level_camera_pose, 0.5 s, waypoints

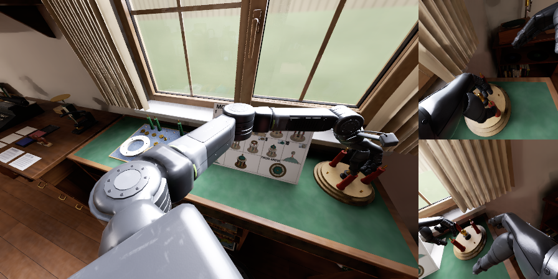R 603 384 115, -47 60 65, 83 4 56, 96, tips 15 -12 123, 21 106 124, 4 106 125, -13 107 122, -28 104 102. L 499 434 278, 9 94 -33, -98 3 -17, 28, tips 15 -25 124, 24 -68 125, 7 -69 125, -10 -41 62, -22 -40 56. Base. Head 54 41. Camera 583, -4 68 73, 100 5 0
R651596279453560565583504556096t500500500i500500500m500500500r500500500l500500500 L625608320509594467402503483028t500500500i500500500m500500500r500500500l500500500 B500500500 E500500

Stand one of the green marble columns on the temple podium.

L624604320508594467402503483038t500505500i500494500m500495500r500501504l500500502
